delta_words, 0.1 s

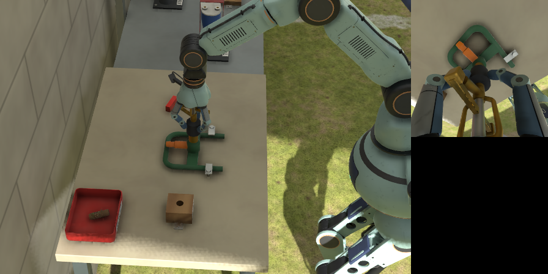R -15 1299 1455, 0 100 0, 97 0 23, 35, tips 0 -26 145, 22 13 145, -22 12 145. Base. Camera 2265, 1 68 73, 100 -1 0

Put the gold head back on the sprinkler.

R left 1 up 1 cw 3 open 1t500498500i502501500m498501500 B500500500
